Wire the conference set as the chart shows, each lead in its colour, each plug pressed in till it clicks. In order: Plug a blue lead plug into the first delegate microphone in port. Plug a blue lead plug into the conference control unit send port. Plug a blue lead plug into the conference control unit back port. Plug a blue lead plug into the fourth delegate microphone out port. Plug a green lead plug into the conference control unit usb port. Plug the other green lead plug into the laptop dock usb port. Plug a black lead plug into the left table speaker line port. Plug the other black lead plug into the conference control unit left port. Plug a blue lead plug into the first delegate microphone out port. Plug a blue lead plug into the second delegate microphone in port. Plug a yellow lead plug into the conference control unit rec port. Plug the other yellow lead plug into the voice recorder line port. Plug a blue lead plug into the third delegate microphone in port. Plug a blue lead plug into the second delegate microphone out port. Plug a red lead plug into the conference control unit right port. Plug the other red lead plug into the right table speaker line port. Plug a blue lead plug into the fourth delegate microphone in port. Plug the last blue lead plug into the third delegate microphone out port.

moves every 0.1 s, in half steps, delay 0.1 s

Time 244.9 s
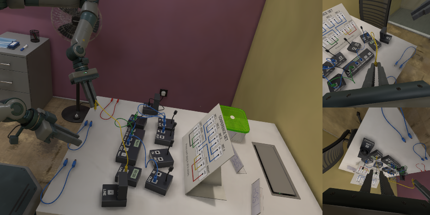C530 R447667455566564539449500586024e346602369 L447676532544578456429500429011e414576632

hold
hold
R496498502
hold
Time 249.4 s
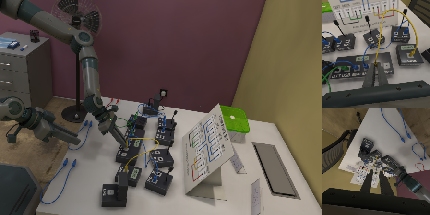C530 R446666455565564540449500586024e345601369 L488720522563577495492500400011e416620590

hold
hold
hold
L497508503
L497512503
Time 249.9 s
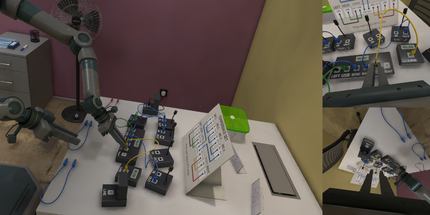C530 R446666455565564540449500586024e345601369 L488721522564577495492500400011e415621589

L497516503
L497516503
L499520502
L499522502
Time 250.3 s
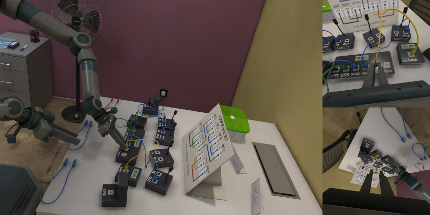C530 R446666455566564540449500586024e345601369 L488722522564577495492500400011e414623589

hold
hold
L497516503
hold
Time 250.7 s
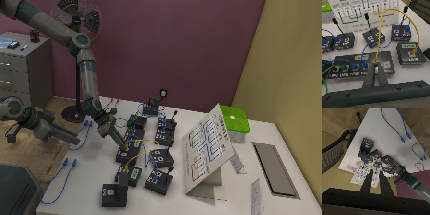C530 R446666455566564540449500586024e345601369 L488723522565576495492500400011e414624588

hold
L497508503e502496494
L497502503499500504515
L497500503499500504513
hold
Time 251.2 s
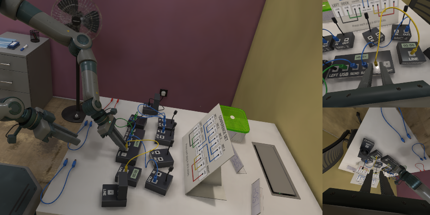C530 R446666455565564540449500586024e345602369 L488724522564577495492500400026e414623588

hold
L496494502
L492486501
L483474502
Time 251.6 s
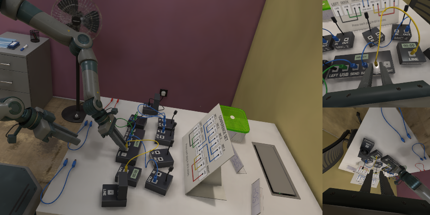C530 R446666455565564540449500586024e345602369 L488724522563577495492500400024e415622589

L463448504
L442422507e516452544
L424396508e520434552
R497498503 L416380509e520426552
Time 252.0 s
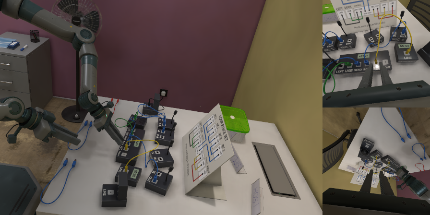C530 R446666455565564540448500586024e345601369 L481714522563577495492500400024e416618594

L413374509e517426545
L413372509e514428540
L413372509e512428533
L416372509e511426524
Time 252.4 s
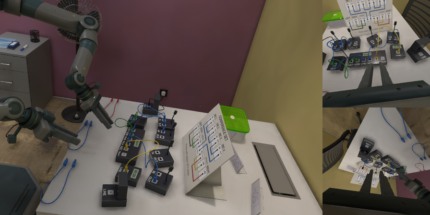C530 R446666455565564540448500586024e345601369 L466692524563577495492499400024e420605603

L420380510e509428520
L427392508e508434509
L445420507
L465450505
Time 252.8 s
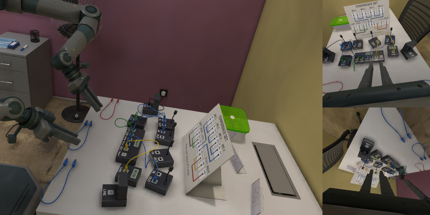C530 R446666455565564540448500586024e345601369 L452671525563577494492499400024e421592608

L483476505
hold
hold
hold
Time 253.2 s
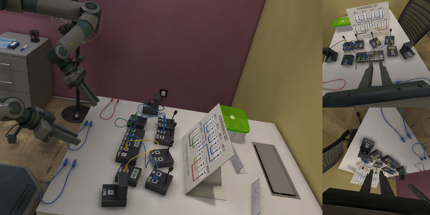C530 R446666455565564540449500586024e345602369 L450667525563577495492500400024e421588608

R493494499500500500506 L493494502500500500506
R482492493 L486486504
R457498483 L470466512
R431512480 L457452522
